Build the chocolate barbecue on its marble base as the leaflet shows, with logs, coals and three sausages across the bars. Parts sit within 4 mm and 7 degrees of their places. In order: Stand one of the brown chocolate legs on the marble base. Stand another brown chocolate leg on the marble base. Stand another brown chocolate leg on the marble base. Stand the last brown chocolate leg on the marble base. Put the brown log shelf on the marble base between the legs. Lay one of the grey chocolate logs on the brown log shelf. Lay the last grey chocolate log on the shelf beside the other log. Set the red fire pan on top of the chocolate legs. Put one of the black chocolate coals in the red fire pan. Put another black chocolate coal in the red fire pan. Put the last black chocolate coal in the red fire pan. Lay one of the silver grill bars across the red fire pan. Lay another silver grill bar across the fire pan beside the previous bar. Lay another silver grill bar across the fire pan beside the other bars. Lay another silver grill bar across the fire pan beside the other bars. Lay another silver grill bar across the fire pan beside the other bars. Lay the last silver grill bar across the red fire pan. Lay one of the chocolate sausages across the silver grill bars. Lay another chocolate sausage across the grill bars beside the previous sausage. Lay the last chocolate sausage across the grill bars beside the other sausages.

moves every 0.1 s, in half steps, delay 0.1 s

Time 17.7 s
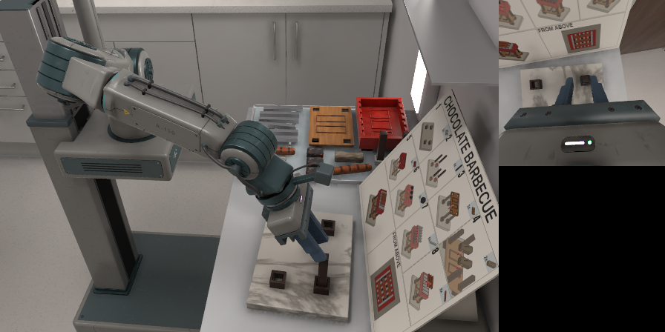C539 R522658387549587490480500402031e418594435

R541458592502496501500
R549480605
R550496608500498500503
R550504608500498500500
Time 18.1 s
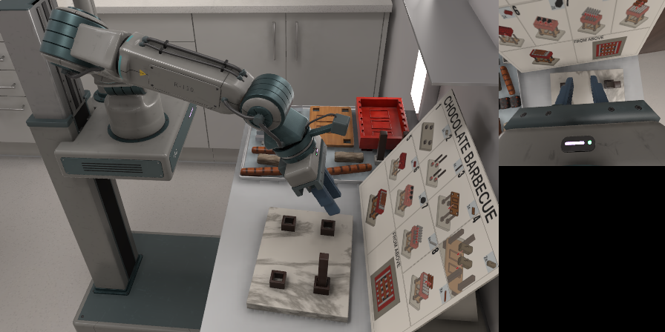C539 R531650406548587492482500402033e421584441

R549508607500496500500
R547510605
R547508607500496500500
R550508608
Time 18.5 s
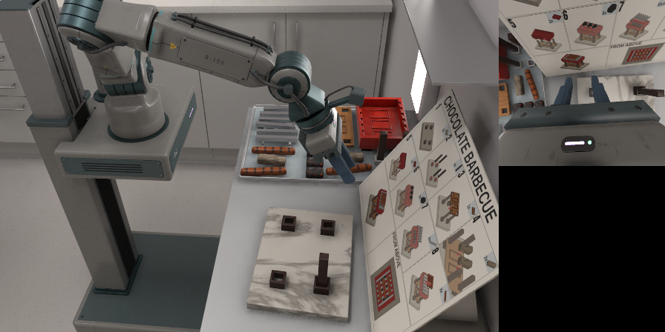C539 R541652428548587492484500401034e428577448

R549508607
R547508607500496500500
R547510607
R549512607
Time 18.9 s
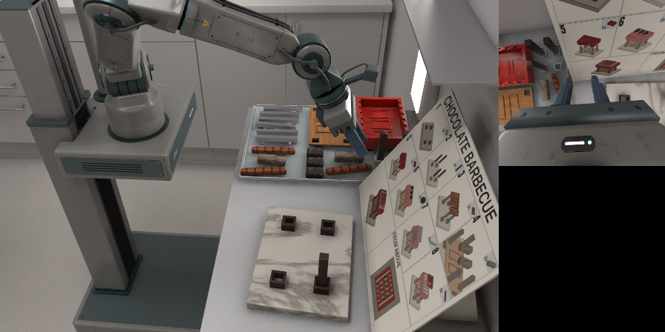C539 R551654450548587493486500401034e439572456

R549514607500498500500
R546516603
R539518587502498499500e551496541
R528520561e540500530
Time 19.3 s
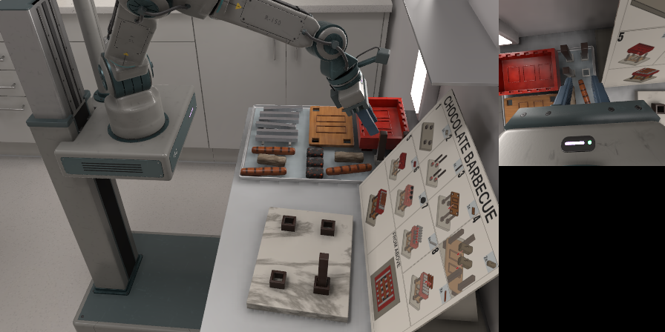C539 R562657473549587494487500401034e454570467

R514514534500498500500
R504506513
hold
R500500500
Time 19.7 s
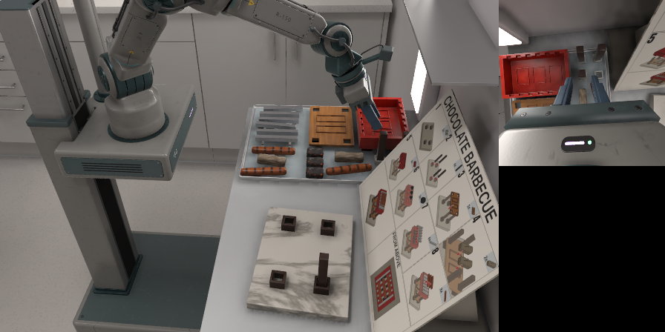C539 R564659477549587494488500401034e457570469

hold
R504508499
R508520498
R516536498
R522550498e532534482
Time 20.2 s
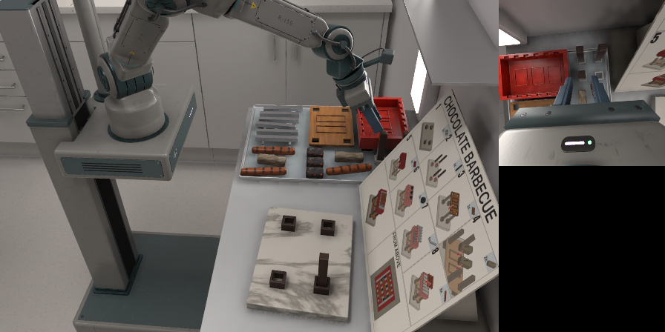C539 R565662477549587494488500401034e458571469

R524552497e533540478
R522544496e527538478
R514526498e516526485
R506510500
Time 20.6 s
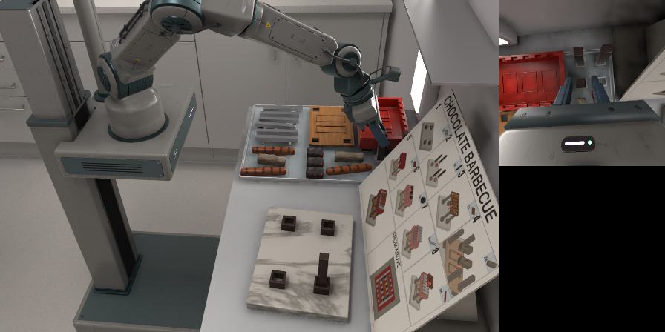C539 R569672476548587494488500401034e464578465

hold
hold
R500500500500500500466
hold
hold
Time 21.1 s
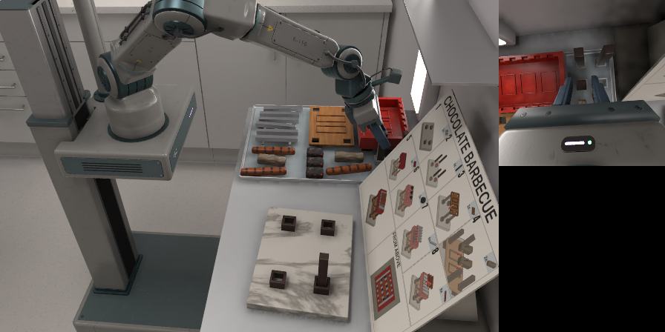C539 R570672476549587494488500401030e465580464

hold
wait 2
R500484500
R496466495
R476452474500502500500
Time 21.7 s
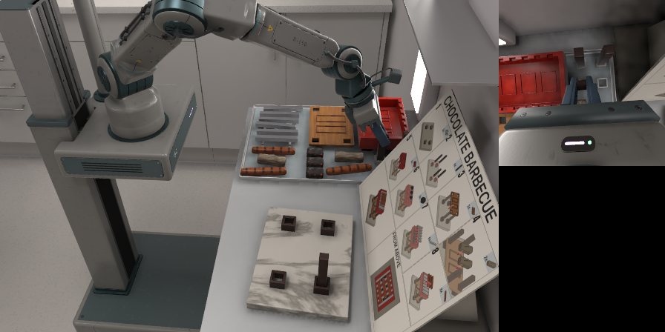C539 R570672476548587494488500401015e465580464

R450454450
R430460431500502500500
R420472423500504500500
R419478421
